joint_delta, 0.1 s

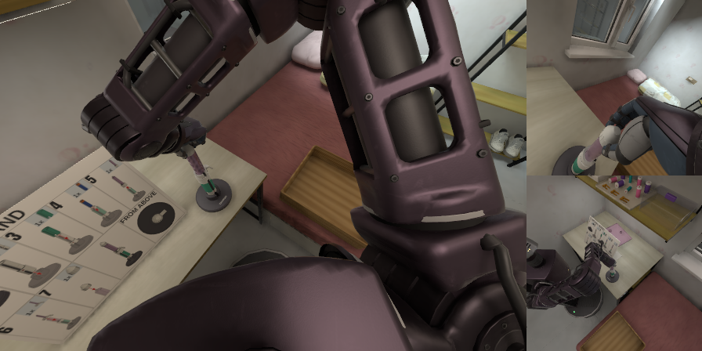R joints 125 -3 -110 115 83 -81 150, 407 107 1037, 11 18 -98, 87 -49 0, 20, tips 9 19 104, 20 52 105, 4 53 106, -8 36 47, -18 35 43. Torso joints 655. Base. Camera 116 -14 1359, 49 -10 -87, -20 -98 0

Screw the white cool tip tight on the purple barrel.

R500499500499502498503485t513530488i497486494m500484492r500499501l501499501 B500500500
